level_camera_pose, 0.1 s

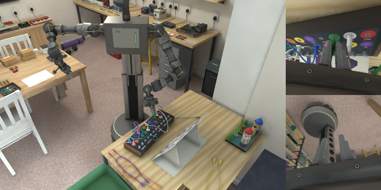R -663 1082 1650, 22 95 22, -73 1 68, 24. L 68 1229 1314, 23 82 -53, 92 0 39, 10. Base. Camera 2115, -1 62 79, 100 2 0
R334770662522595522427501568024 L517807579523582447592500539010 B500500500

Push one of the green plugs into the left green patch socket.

L517808579523582448592499539000
